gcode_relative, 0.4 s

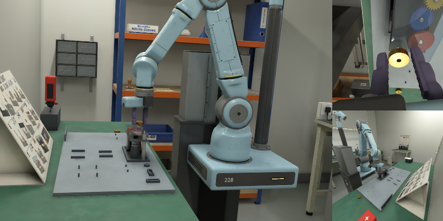R 9 -318 115, 0 0 -100, 29 -96 0, 29. Base. Camera 1244 -527 383, -96 23 -18, 22 97 6

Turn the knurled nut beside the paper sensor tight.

G91 G1 X-6.8 Y-5.4 Z0.2 A-0.2 B0.0 C35.3 S19.8
